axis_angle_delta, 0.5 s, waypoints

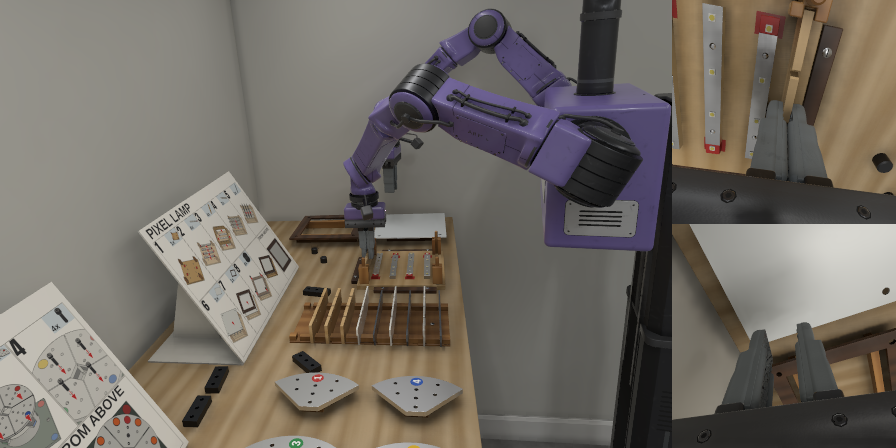R 531 -341 131, 0 0 -100, 0 100 0, 23. L 518 -37 50, 0 0 -100, 99 17 0, 5. Base. Camera 169 1060 531, 34 -88 -33, -94 -33 -8

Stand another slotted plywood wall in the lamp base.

right position: 0.0 0.0 0.0
left position: 0.0 0.0 0.0; gripper: 1.5
base: 0.0 0.0 0.0
